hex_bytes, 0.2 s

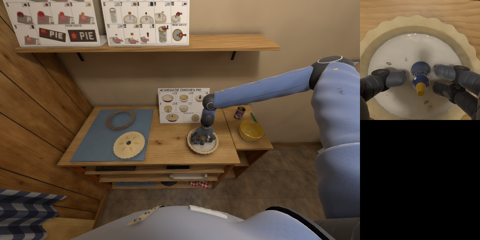R 160 775 467, 1 100 0, -100 1 -1, 40, tips 0 -32 159, 15 31 160, -15 31 160. Base. Head 0 49. Camera 839, 0 75 66, 100 0 0

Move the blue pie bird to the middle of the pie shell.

800800809800800800BC7800800800800800800800800800800800800800800
